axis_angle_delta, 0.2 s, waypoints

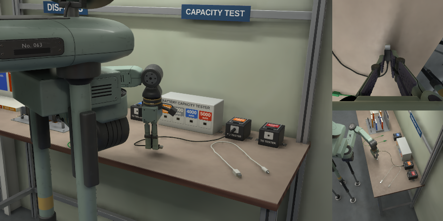R 498 133 891, 5 4 -100, -78 -62 -6, 15. Base. Camera -248 -858 1375, 60 75 -28, 78 -63 2

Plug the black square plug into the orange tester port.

position: 1.3 1.6 2.0; rotation: 0.39 -0.59 0.70 8.5; gripper: 0.0
base: 0.0 0.0 0.0
